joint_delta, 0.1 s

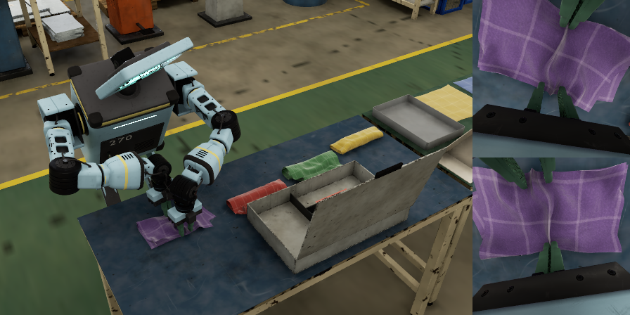R joints 126 17 -104 109 85 -75 83, 443 -17 15, 8 2 -100, 17 -99 -1, 2. L joints 123 6 -102 70 100 -81 -109, 557 1 15, -8 -1 -100, -15 99 1, 27. Torso joints 341. Base. Camera 1707 -473 1272, -68 41 -61, 52 86 -1

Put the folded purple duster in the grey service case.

R500500500499500500499498 L497506498505498502500494 B500500500
